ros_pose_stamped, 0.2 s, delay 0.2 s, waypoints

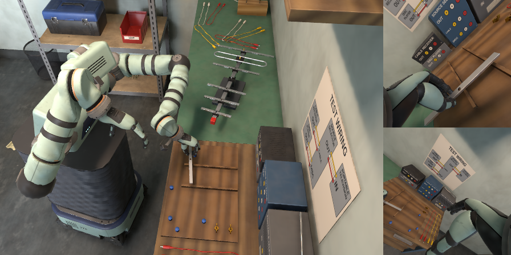R 483 -266 454, 0 0 -100, 100 0 0, 81, tips 13 -10 103, 18 89 104, 3 90 105. L 568 5 66, 1 0 -100, -94 -33 -1, 7, tips 13 -30 105, 18 -49 106, 4 -49 105. Base. Camera 814 -737 1134, -20 62 -76, 95 30 -1
right_pose: {position: {x: 0.4833, y: -0.2660, z: 0.4541}, orientation: {x: -0.708, y: -0.706, z: 0.000, w: 0.002}}
right_gripper: {position: 0.0806}
right_thumb: {thumb_x: 0.0126, thumb_y: -0.0104, thumb_z: 0.1033}
right_index: {index_x: 0.0178, index_y: 0.0890, index_z: 0.1043}
right_middle: {middle_x: 0.0034, middle_y: 0.0896, middle_z: 0.1053}
left_pose: {position: {x: 0.5684, y: 0.0050, z: 0.0662}, orientation: {x: -0.816, y: 0.578, z: -0.004, w: 0.002}}
left_gripper: {position: 0.0065}
left_thumb: {thumb_x: 0.0126, thumb_y: -0.0301, thumb_z: 0.1045}
left_index: {index_x: 0.0180, index_y: -0.0489, index_z: 0.1056}
left_middle: {middle_x: 0.0037, middle_y: -0.0495, middle_z: 0.1051}
base: {forward: 0.0000, left: 0.0000, turn_left: 0.000}

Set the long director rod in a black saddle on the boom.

right_pose: {position: {x: 0.4834, y: -0.2660, z: 0.4540}, orientation: {x: -0.707, y: -0.707, z: 0.000, w: 0.001}}
right_thumb: {thumb_x: 0.0126, thumb_y: -0.0103, thumb_z: 0.1033}
left_pose: {position: {x: 0.5715, y: 0.0530, z: 0.0876}, orientation: {x: -0.847, y: 0.531, z: -0.003, w: 0.003}}
left_gripper: {position: 0.0000}
left_thumb: {thumb_x: 0.0146, thumb_y: -0.0503, thumb_z: 0.0962}
left_index: {index_x: 0.0169, index_y: -0.0352, index_z: 0.1003}
left_middle: {middle_x: 0.0039, middle_y: -0.0419, middle_z: 0.1015}
